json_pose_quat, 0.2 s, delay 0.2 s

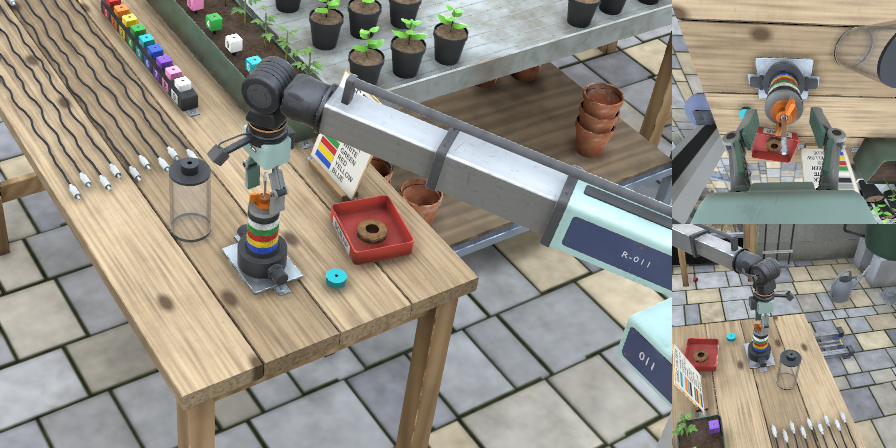R 518 -649 169, 0 0 -100, 7 -100 0, 66. Base. Camera 1253 625 1421, -43 -61 -67, -85 52 7
{"arm": {"position": [0.518, -0.649, 0.169], "rotation": [0.000, 0.999, 0.037, 0.000], "gripper": 0.066}, "base": [0.000, 0.000, 0.000]}

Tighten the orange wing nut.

{"arm": {"rotation": [0.000, 0.823, 0.567, 0.001]}}
